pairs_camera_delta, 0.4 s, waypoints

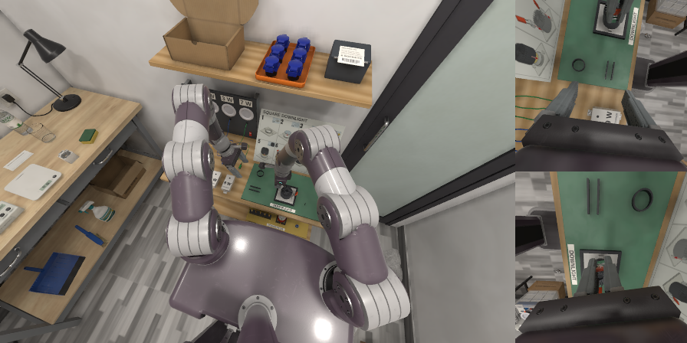R 99 61 914, -4 50 86, 7 -86 50, 15. L -76 -17 905, 43 57 69, -30 82 -49, 80. Base. Camera 1767, 0 -51 -86

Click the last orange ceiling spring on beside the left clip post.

R: position x=+2 y=+17 z=+27 rotation rx=-0.6 ry=+8.6 rz=+10.7 grip=-15 | L: position x=+1 y=+0 z=+0 grip=+1 | base forward=+0 left=+0 turn_left=+0.0
